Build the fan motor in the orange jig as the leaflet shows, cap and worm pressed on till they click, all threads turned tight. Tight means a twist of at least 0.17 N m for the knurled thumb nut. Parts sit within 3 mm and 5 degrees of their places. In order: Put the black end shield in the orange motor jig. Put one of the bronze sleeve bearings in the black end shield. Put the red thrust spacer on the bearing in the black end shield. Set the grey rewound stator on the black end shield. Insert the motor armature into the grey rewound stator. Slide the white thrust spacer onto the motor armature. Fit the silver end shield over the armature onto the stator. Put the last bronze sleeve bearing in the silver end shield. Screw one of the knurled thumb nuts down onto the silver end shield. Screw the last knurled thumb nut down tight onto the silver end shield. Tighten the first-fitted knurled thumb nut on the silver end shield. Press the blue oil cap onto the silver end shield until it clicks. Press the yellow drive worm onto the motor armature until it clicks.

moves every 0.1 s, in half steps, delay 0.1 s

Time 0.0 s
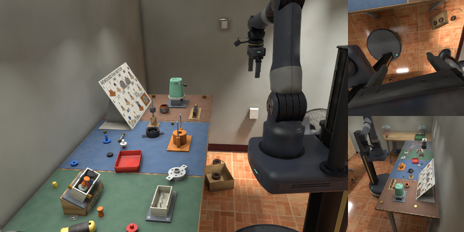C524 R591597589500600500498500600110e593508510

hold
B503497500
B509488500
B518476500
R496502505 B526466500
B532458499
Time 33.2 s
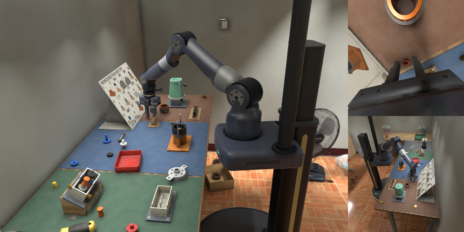C524 R460665625500600500592500460036e508554579

hold
hold
hold
hold
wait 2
R502476499
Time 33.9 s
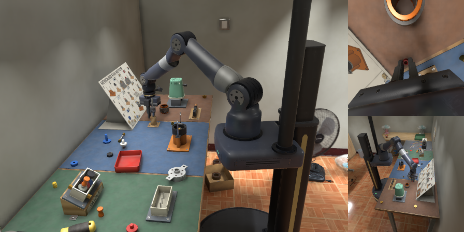C524 R460665625500600500592500460015e508554579

R502450499
R502424499
R502408499500498500500
R502398499500488500500
R502396496500480500500
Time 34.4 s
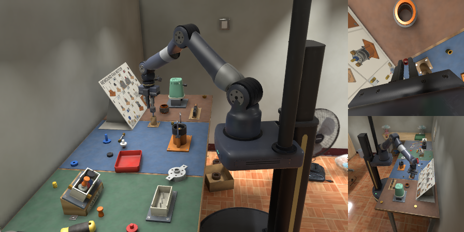C524 R460647625500600500592500461015e511546575

R509404481500474500500
R517414466500472500500
R531434444500472500500
R542454424499470498500
R547472411499470498500
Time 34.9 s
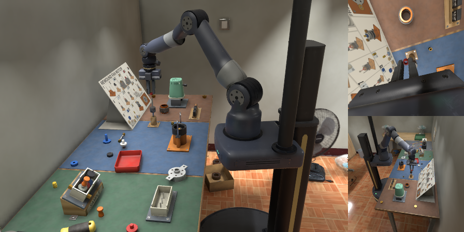C524 R465625616500600500599500486015e520530566

R548486408500472500500
R547494411500472500500
R549498409499470498500
R549502409499472498500
R549502409500472500500
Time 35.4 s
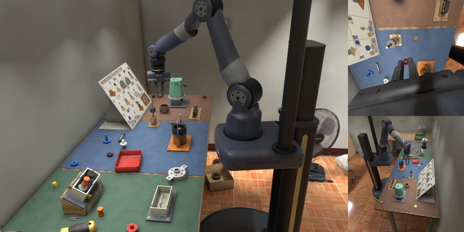C524 R478623591500600500599500514015e531516549

R549502409500470500500
R549502409499470498500
R547508411499472498500
R547514411497472500500
R545526412498470501500
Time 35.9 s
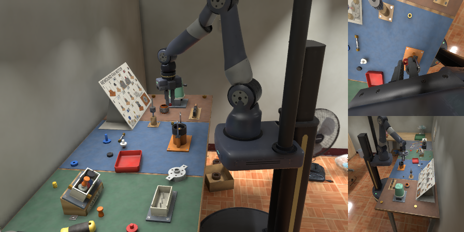C524 R491624566500600501591499541015e544509535

R541540420500472500500
R532556441499478498500
R521564463497484500500
R510554483
R504536495500498500500
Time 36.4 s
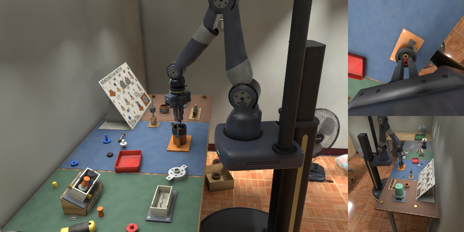C524 R499638549501600500581500559015e544508531

R500516500
hold
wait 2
R500500500
R498502501
hold
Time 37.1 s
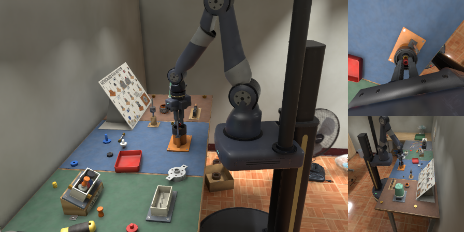C524 R499641549500600500581500559015e540510533

hold
hold
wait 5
R500502500
R500506500
R500510500
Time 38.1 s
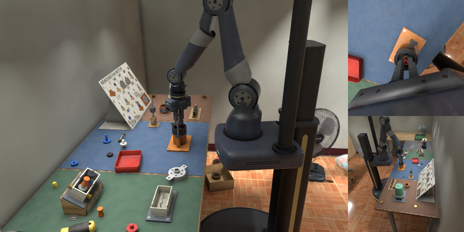C524 R499641549500600500581500559015e539510533

R500512500
R500510500
R500510500
R503510500
R503510500
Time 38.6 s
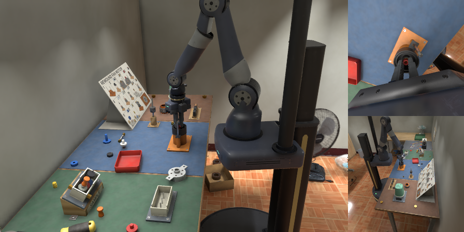C524 R499645549500600500581500559015e536511534

R500506500
hold
R500500500
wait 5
R500500500500500500510
R500500500500500500506
hold
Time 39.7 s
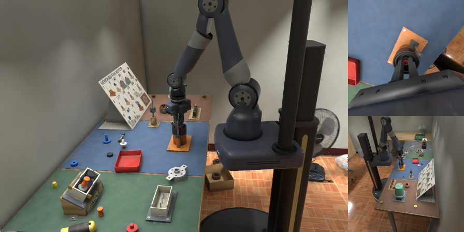C524 R499645549500600500581500559015e535511535

hold
hold
hold
R501476502
R501450502500500500540
R500426507500500500540
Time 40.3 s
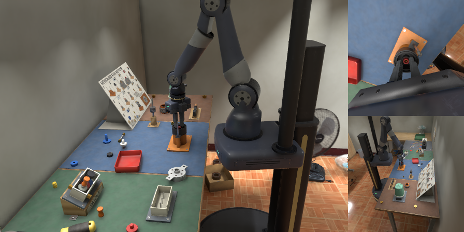C524 R499642549500600500581500559021e537511534

R497416517500500500540
R491430546500500500540
R486456574500500500540
R481482591500500500540
R478502601500500500533
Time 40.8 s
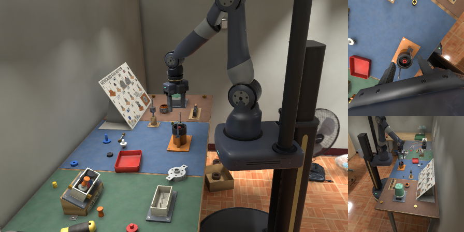C524 R497626559500600500581500559060e550507531

R477514602
R479522603
R480524600502500499500
R478526601
R478526601
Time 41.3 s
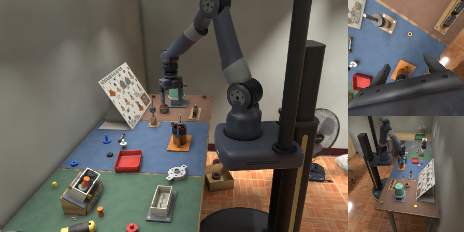C524 R491630589500600499581500559093e538513546

R478526601
R478524601
R480524600
R480524600
R478526601
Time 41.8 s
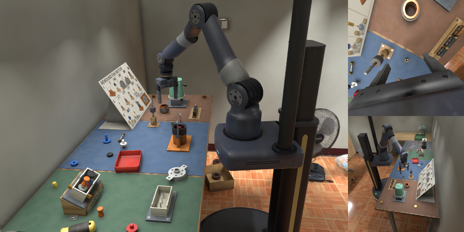C524 R485637617500600499581500559093e529524565

R479524598
R480524597
R482530589
R484536575
R491534546
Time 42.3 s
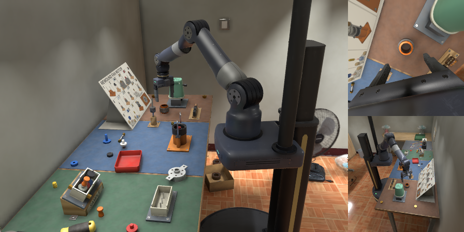C524 R480644641500600499581500559093e522542582

R495528518
R500516503
hold
hold
hold
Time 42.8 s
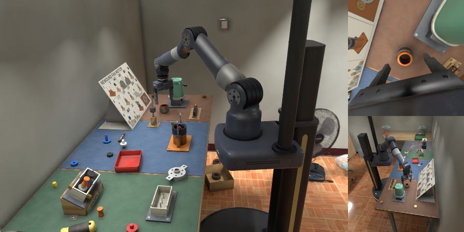C524 R478650648500600500581500559093e520550587

hold
hold
R500496497
hold
hold
R500498497
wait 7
R500516497500500500486
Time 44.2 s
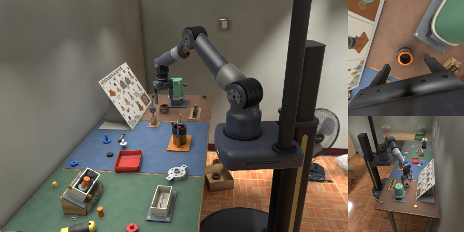C524 R478650647500600500581500559093e520550587

R500534497
R500546497
R500546497
R501538494
R500522497
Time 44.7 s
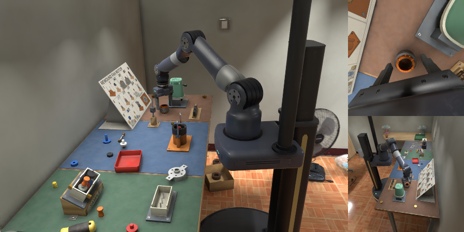C524 R478659647500600500581500559079e519554589

R500510497
hold
hold
R502496499500500500460
R502498499500500500460
R502498499500500500460
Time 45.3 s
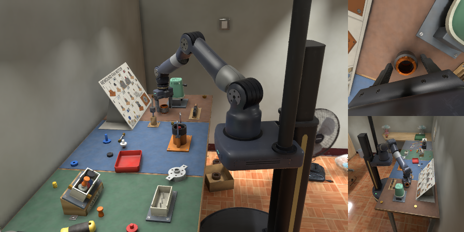C524 R478663646500600500581500559079e518556589

R502498499500500500460
R500498500501500502460
R500498500501500502490
R502498499500500500490
R502498499500500500490
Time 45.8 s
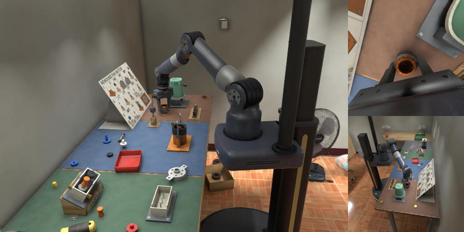C524 R478662647500600500581500559058e518556589

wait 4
R503476493
R505452482
R509434457
R515430431
R519436413
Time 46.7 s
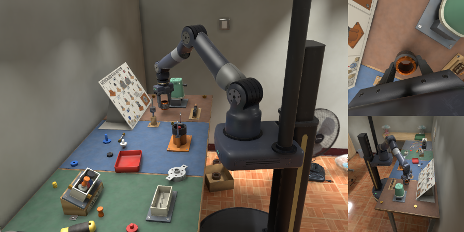C524 R479653640500600500581500559058e520548585

R522450406
R523458401
R523458401
R523458401
R523460401
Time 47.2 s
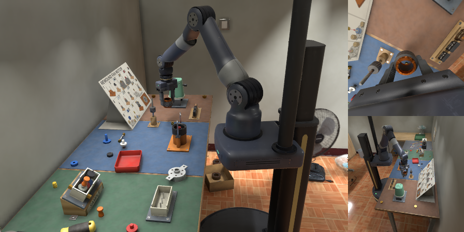C524 R485641617500600500581500559058e527527568

R523460401
R521460402
R521460402
R521460402
R522462403
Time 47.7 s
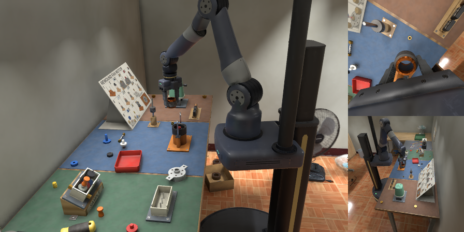C524 R491630587500600500581500559058e536514548

R522462403
R523466401
R522474399
R520494403
R518516414
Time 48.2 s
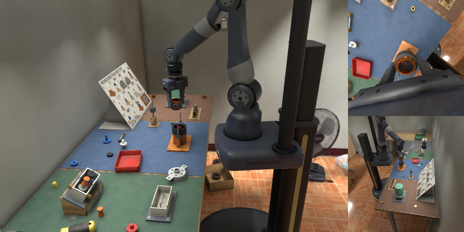C524 R497622560500600501581500559058e551507531

R511542443
R505560469
R502554489
R500534497
R500514500
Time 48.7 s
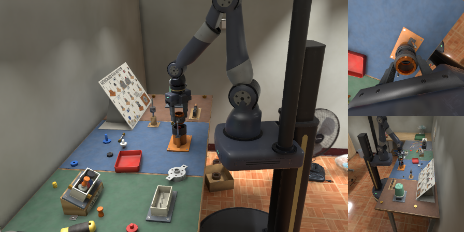C524 R500634549500600500581500559058e547508530

hold
R500498500
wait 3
R501498502
R501498504
hold
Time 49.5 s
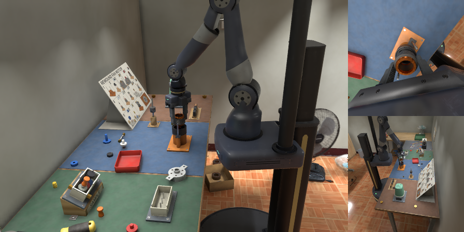C524 R499636549500600500581500559058e545508531

hold
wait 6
R500500500
R500504500
R500506500
R500506500
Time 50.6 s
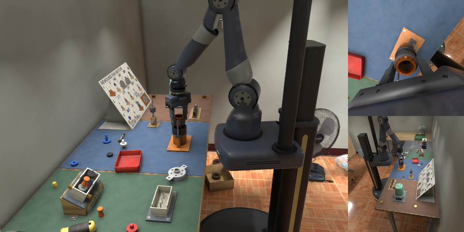C524 R499637549500600500581500559058e544508531

R502506499
R502506499
R500508500
R500508500
R500506500
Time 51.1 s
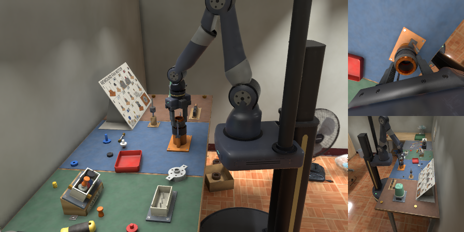C524 R499640549500600500581500559058e541509532

R500506500
R501506502
R503506500
R502504499
hold
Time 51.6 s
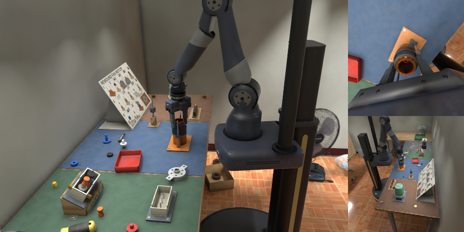C524 R499642549500600500581500559058e539510533

R500496500
hold
hold
R501498502
hold
hold
R500500500500500500510
R500500500500500500508
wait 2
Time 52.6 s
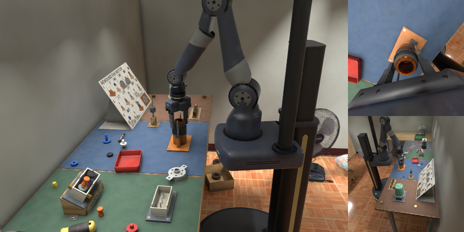C524 R499642549500600500581500559066e538510533

hold
hold
R500478500
R500454503500500500477
R494434512
R487424526
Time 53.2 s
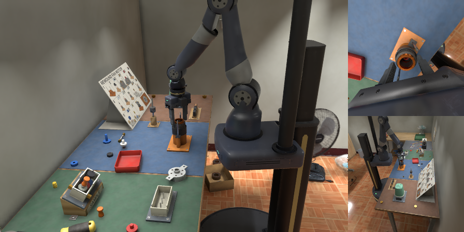C524 R499637549500600500581500559060e543509532

R473432548
R458448566
R450468579
R450480582
R448488583
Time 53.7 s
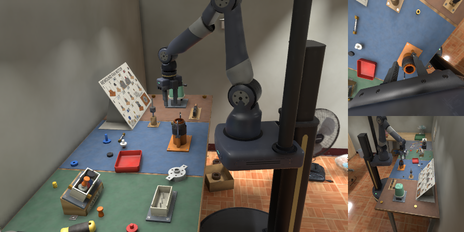C524 R489621566500600500581500559043e547508533

R447492584
R448494586
R450496585
R448496583
R450498582
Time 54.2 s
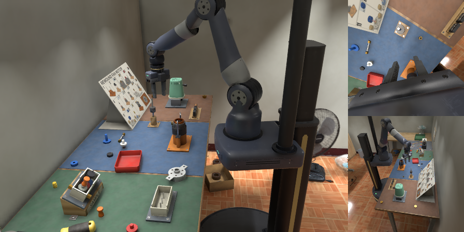C524 R476620587500600499581500559043e533514546

R456506573
R465516559
R478522535
R492522513
R498512501
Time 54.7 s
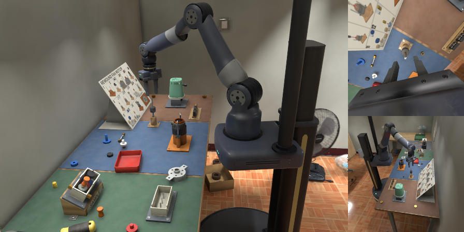C524 R465623604501600499581500559043e523524557

hold
hold
hold
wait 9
R503514498500500500486
R503532498
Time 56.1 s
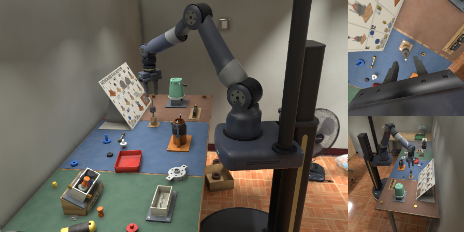C524 R465624604500600500581500559043e522524558

R500544497
R500548497
R500536500
R500520500
R502508499
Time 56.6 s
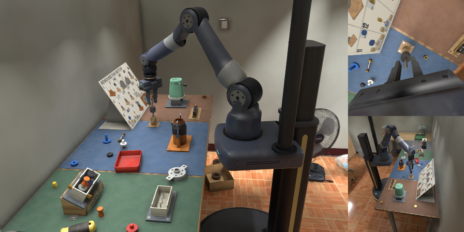C524 R465635604500600500581500559029e519528560

hold
hold
R502498499500500500471
hold
hold
hold
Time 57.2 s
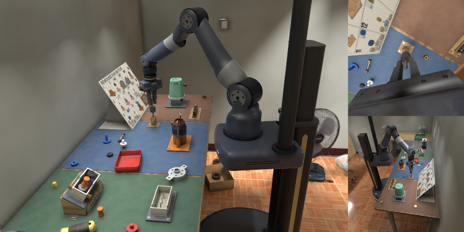C524 R465636604500600500581500559015e519528560

hold
hold
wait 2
R502482499
R502462499
R502450499
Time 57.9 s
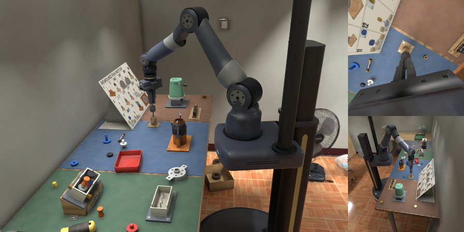C524 R465635604500600500581500559007e519528560

R502444499
R508436490
R515428477
R529432455
R539438438
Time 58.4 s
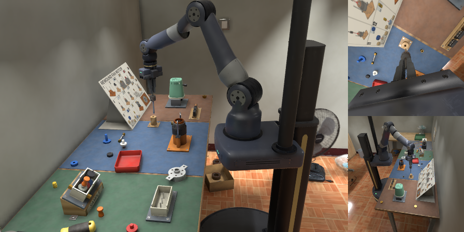C524 R467617600500600500581500559007e525521555

R547452428
R551464420
R553472419
R553476416500500500500
R555480415
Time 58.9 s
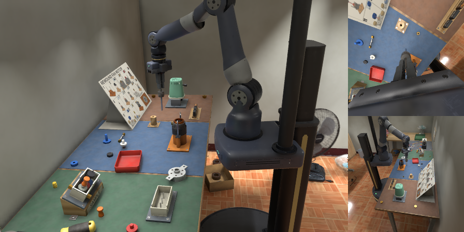C524 R480606579500600500581500559007e541510539

R555482415
R553482416
R553484419
R549486424
R541488437
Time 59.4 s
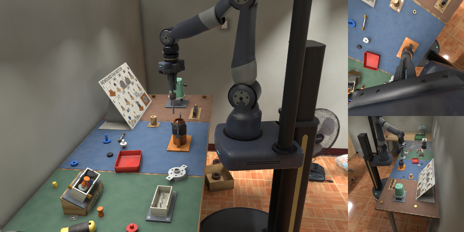C524 R495602556500600501581500559007e561505525

R526500460
R512512482
R504510495
hold
hold
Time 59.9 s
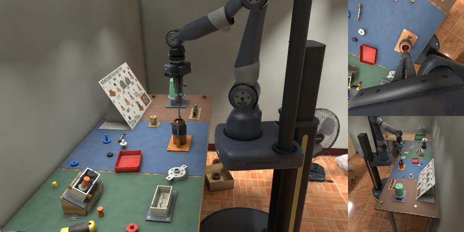C524 R500603549500600500581500559007e570505521

hold
hold
R498500501
R497500502
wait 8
R500510500
R500524500
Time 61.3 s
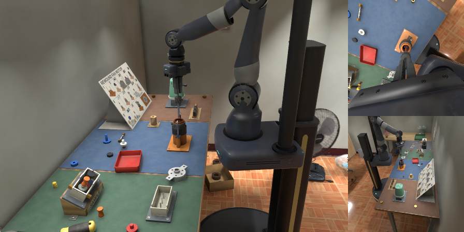C524 R499603549500600500581500559007e569505521

R499544498
R500556500
R500538500
R500512500
hold
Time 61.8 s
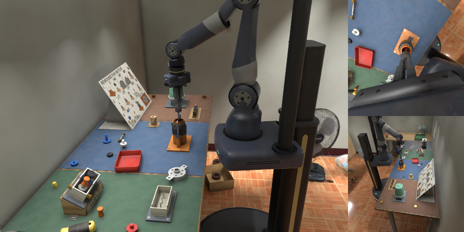C524 R499614549500600500581500559007e563505524

hold
hold
R501502502
R501506502
R500510500
R500510500
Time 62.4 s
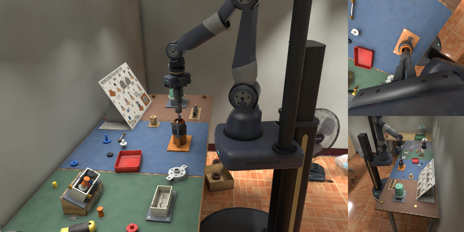C524 R499615549500600500581500559007e562505524

R500510500
R500508500
R500508500
R501510502
R501510502
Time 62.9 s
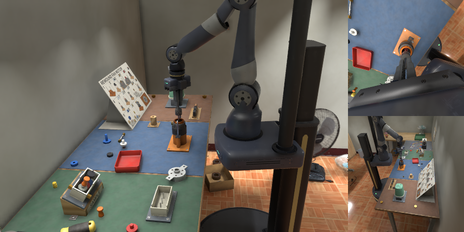C524 R499618549500600500581500559007e560506525

R500510500
R500510500
R500508500
R500508500
R500510500
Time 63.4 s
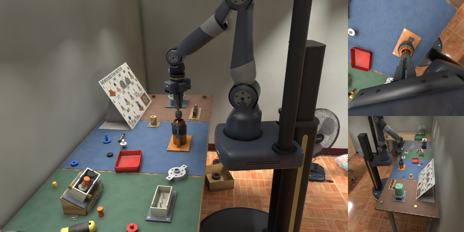C524 R499621549500600500581500559007e558506526

R501510502
R501508502
R500508500
R500510500
R500510500
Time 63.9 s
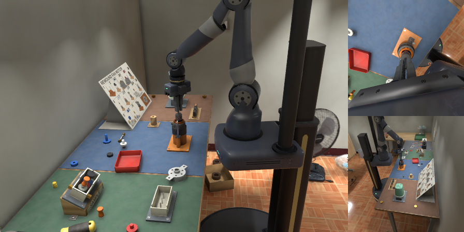C524 R499624549500600500581500559007e556506526

R501510502
R501510502
R500508500
R500508500
R500508500
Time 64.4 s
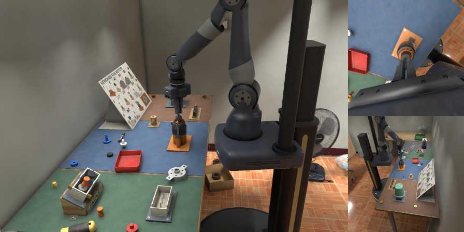C524 R499627549500600500581500559007e553506528

R500510500
R500510500
R501510502
R501508502
R500508500
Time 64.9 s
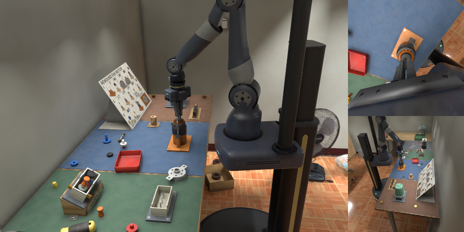C524 R499630549500600500581500559007e550507529

R500510500
R500510500
R500510500
R500508500
R500508500
